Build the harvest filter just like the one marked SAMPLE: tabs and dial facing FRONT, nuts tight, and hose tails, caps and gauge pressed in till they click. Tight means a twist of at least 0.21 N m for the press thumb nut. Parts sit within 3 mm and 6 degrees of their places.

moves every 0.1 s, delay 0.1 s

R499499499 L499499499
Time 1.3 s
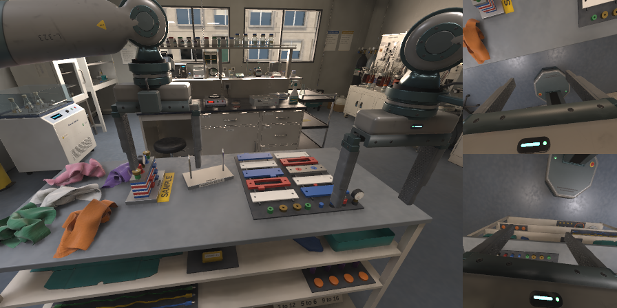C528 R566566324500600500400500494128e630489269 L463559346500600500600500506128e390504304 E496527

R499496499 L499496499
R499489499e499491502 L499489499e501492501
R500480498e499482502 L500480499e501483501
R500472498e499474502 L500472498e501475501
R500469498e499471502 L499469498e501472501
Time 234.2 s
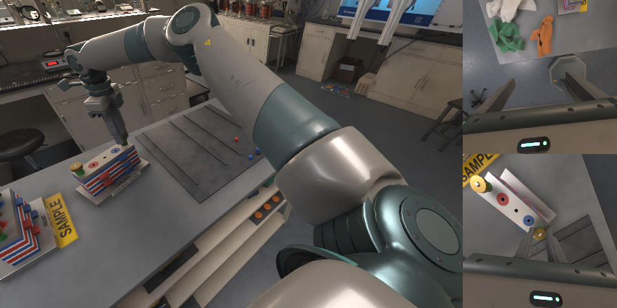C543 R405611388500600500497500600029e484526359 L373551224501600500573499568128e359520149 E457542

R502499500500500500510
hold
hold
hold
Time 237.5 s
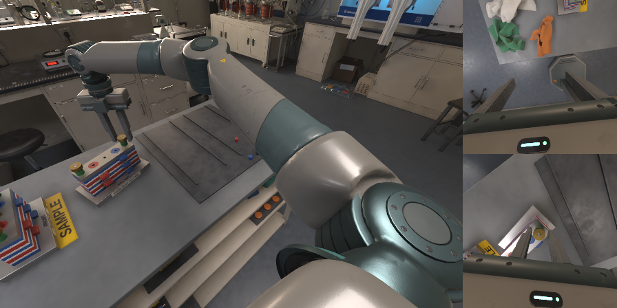C543 R405611388500600500596500528039e487540364 L373551224501600500573499568128e359521149 E457542

R502500499500451500500
R502499500
R502499500500490501500
R501499500500497501476
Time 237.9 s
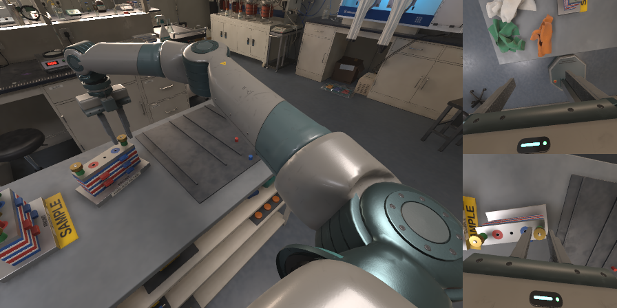C543 R405611388500600500569500572039e487542364 L373551224501600500573499568128e359521149 E457542

hold
hold
hold
R502499500500504500500e496496497
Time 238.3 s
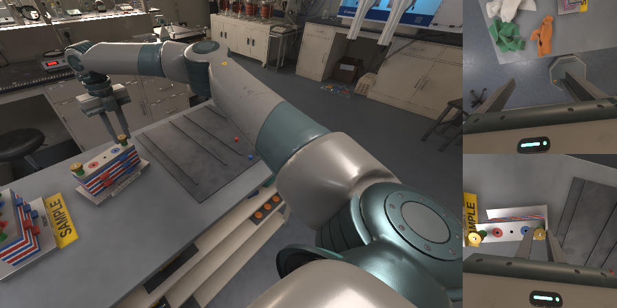C543 R405611388500600500568500573029e488542365 L373551224501600500573499568128e359521149 E457542

R502499500500522500500
R502499500500544500500
R502499500500561500500
R502499500500569500500e496499498
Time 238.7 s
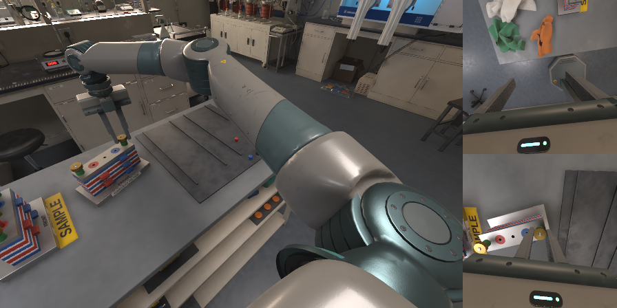C543 R405611388500600500590500544029e488540364 L373551224501600500573499568128e359520149 E457542

R502499500500571500500
R502499500500571500500e495496497
R502499500500571500500
R502499500500572500500e495495496
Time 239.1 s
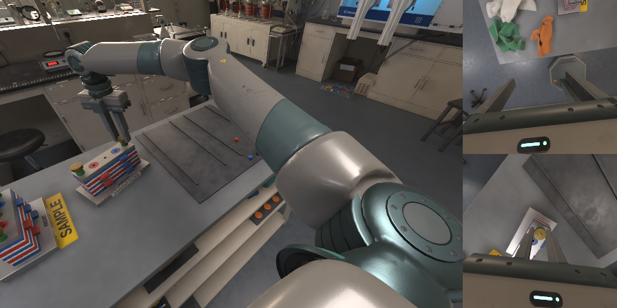C543 R405611388500600500595500467029e488539364 L373551224501600500573499568128e359521149 E457542

R502499500500572500500
R503499500500572500500
R503499500500572500500e495497497
R503499500500572500500
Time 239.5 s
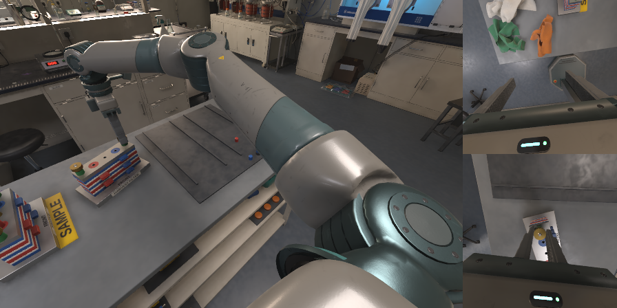C543 R405611388500600500543500410029e487538364 L373551224501600500573499568128e359521149 E457542

R503499500500572500500e494495496
R503499500500572500500
R503499500500572500500e494496496
R503499500500572500500
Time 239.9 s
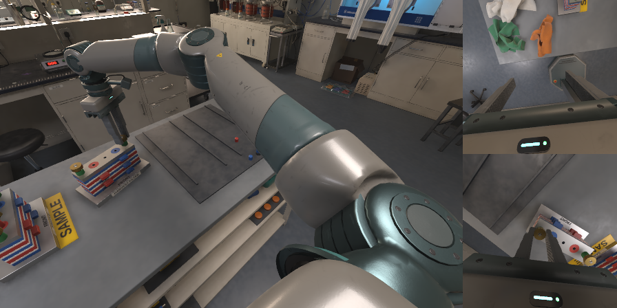C543 R405611388500600500465500406029e487536363 L373551224501600500573499568128e359521149 E457542

R503499500500572500500e495494495
R503499500500572500500
R502499500500573500500
R502499500500573500500e495495495
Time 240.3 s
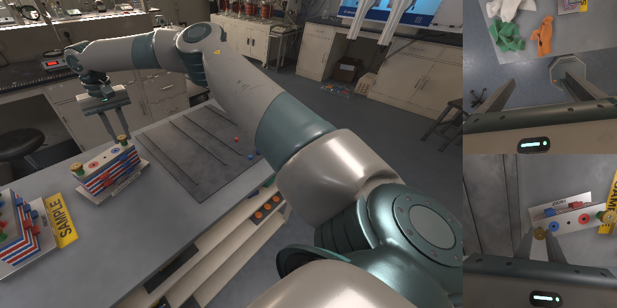C543 R405611388500600500409500459029e486533362 L373551224501600500573499568128e359520149 E457542

R502500501500573500500
R502500501501572500500
R502500501501573500500e495494495
R503499501500569500500
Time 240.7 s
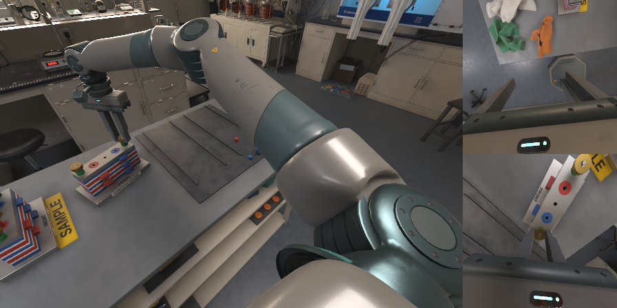C543 R405611388500600500407500536027e486531362 L373551224501600500573499568128e359520149 E457542

R503499501500551500500
R503499501500530500500
hold
hold
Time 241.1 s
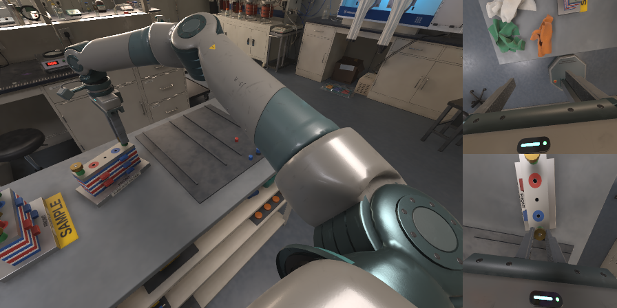C543 R405611388500600500430500571027e486530361 L373551224501600500573499568128e359521149 E457542

hold
hold
R503499500500502500512
hold
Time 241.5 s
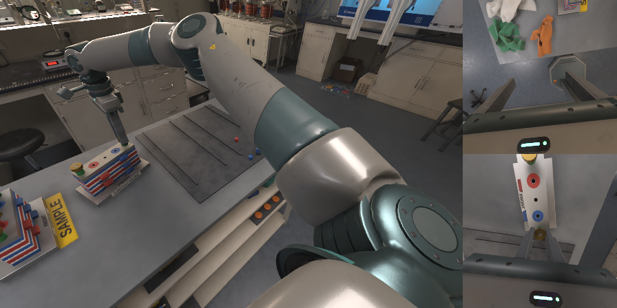C543 R405611388500600500431500572039e486530361 L373551224501600500573499568128e359521149 E457542

hold
hold
R501495500
R501488500
R502482500500499500500
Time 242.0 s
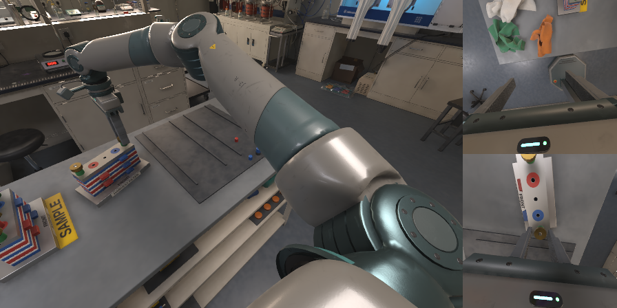C543 R405611388500600500432500573039e485529361 L373551224501600500573499568128e359521149 E457542

R503480500500496500500
R504481500500491500500
R507483501500483500500e502494499
R514483502500474500500e510491503
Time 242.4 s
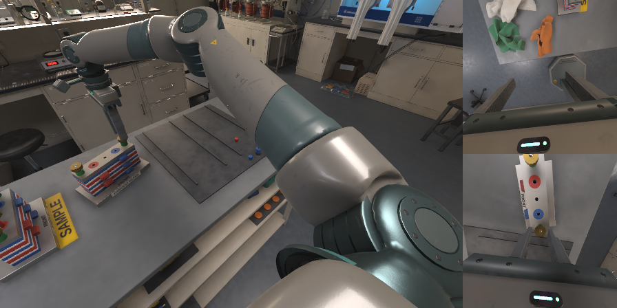C543 R405605388500600500428500569039e486527361 L373551224501600500573499568128e359521149 E457542

R524482504500465500500e521489508
R538482506500458500500e536489515
R552485508500453500500e550491521
R563489510500452500500e561494524
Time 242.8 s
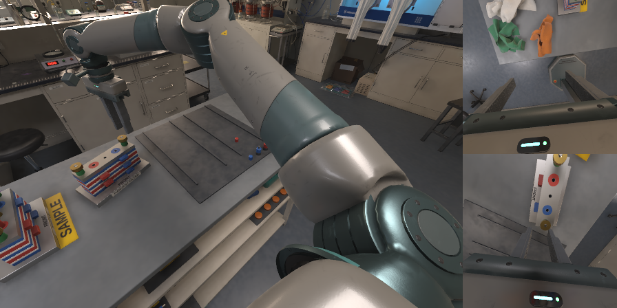C543 R413600390500600500407500537039e497522365 L373551224501600500573499568128e359521149 E457542

R570494512500453500500e567496523
R573498512500456500500e569500521
R574501512499459499500e568503517
R574503512499462499500e568507514
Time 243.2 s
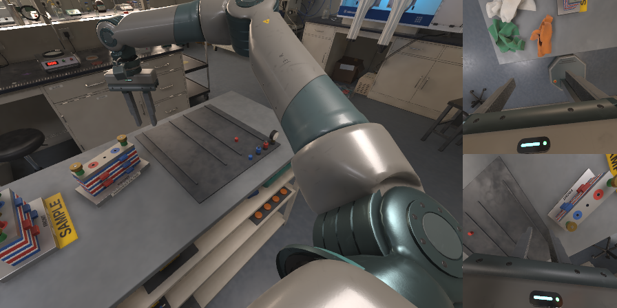C543 R434598393499600501401499486039e520521372 L373550224501600500573499568128e359521149 E457542

R574505512499464499500e567510511
R574508512499465499500e567513508
R574509512500465499500e566516505
R574511512500466499500e565516501
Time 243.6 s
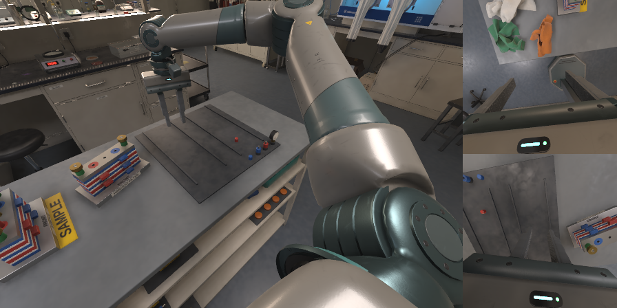C543 R458600397500600500415500448039e543525375 L373551224501600500573499568128e359521149 E457542

R573512512500466500500e564517498
R573513512500467500500
R572514512500466499500
R572516512500466499500
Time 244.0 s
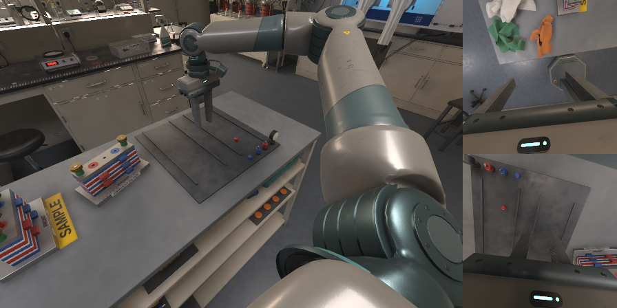C543 R481604401499600500440500420039e565531373 L373551224501600500573499568128e358521149 E457542

R572517511500465499500
R571519511500464499500
R571520511500462499500
R570522511500460499500e549521480
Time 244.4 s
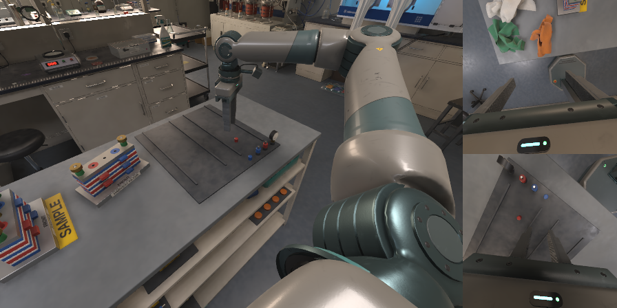C543 R503610405500600500475500403039e583539368 L373551224501600500573499568128e358521149 E457542

R569525511500457500500
R563527510500454500500
R555529509500452500500
R543527506500455499500
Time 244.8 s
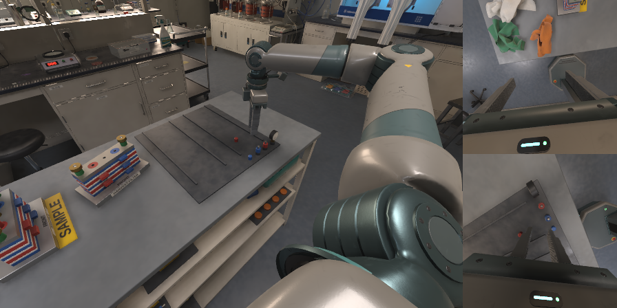C543 R525618409499600500522500403039e597546361 L373550224501600500573499568128e358521149 E457542

R530524504501460499500
R518518502501468499500
R509512501501477500500
R505507500500486500500
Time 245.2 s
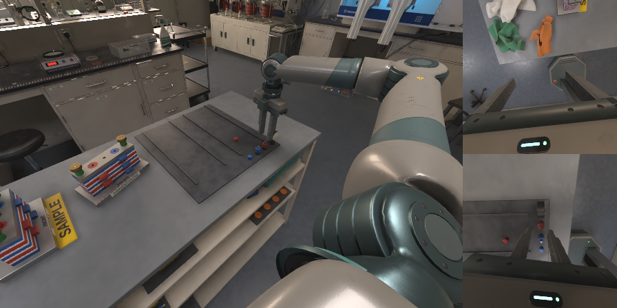C543 R534626410500600500561500421039e602550359 L373550224501600500573500568128e358521149 E457542

R502503499500493500500
hold
R500499499
hold
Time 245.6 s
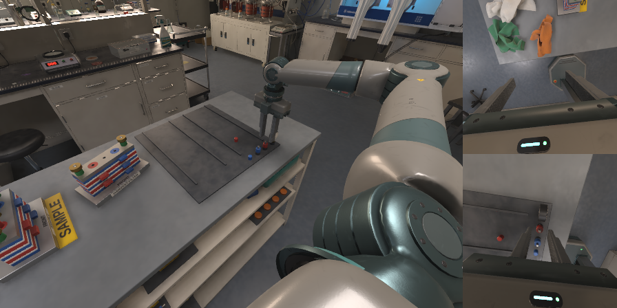C543 R535627410500600500568500427039e602550358 L373550224501600500573500568128e358521149 E457542

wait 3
R499498498
R498498498
hold
hold
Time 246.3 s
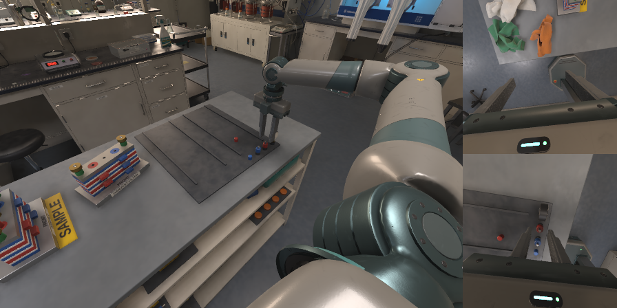C543 R535627410500600500568500427039e602550359 L373550224501600500573500568128e358521149 E457542

hold
R501506498
R501512498
R501519498
R501521499
